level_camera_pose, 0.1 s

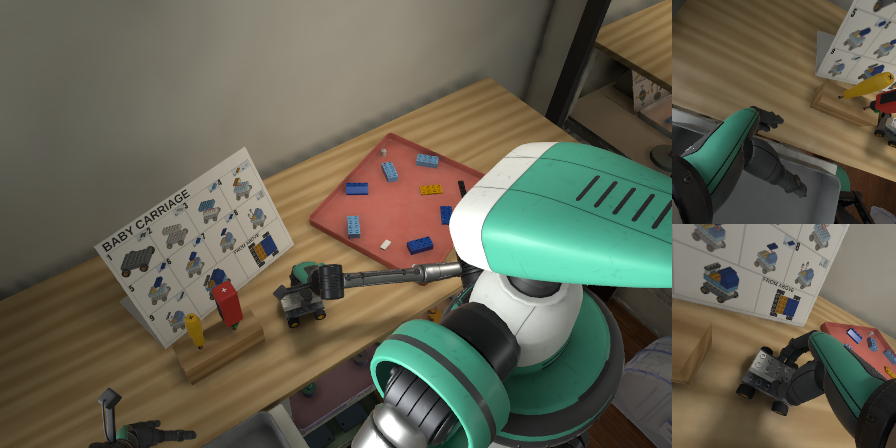R -86 1169 745, -12 99 -3, -34 -1 94, 27, tips 15 26 124, 23 68 125, 7 68 125, -10 43 56, -22 42 51. L -311 1074 387, 66 64 39, 75 -57 -34, 96, tips 15 12 123, 21 -106 124, 4 -106 125, -13 -107 122, -28 -104 102. Base. Camera 1225, 0 77 64, 100 0 0
R479792436488599497466499594027t500500500i500500500m500500500r500500500l500500500 L422769347566564539575443466096t500500500i500500500m500500500r500500500l500500500 B500500500

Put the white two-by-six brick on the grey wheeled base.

R479793436488599497466499594028i499501500m500501500l501499500
